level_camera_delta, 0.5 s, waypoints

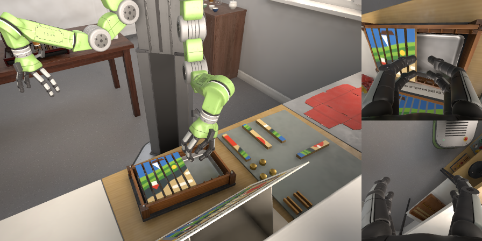R -598 487 859, 0 100 0, 96 0 -28, 126, tips 18 -74 147, 18 74 147, -18 74 147, -18 -74 147. L 29 615 595, -29 95 -12, 87 31 38, 22, tips 19 19 146, 18 -19 147, -18 -18 146, -18 19 146. Base. Camera 721, -2 61 79, 100 3 0

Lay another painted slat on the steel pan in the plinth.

R500500500500500500500 L662520605508497485502t500501501i500498501m500498501r500502501 B500500500
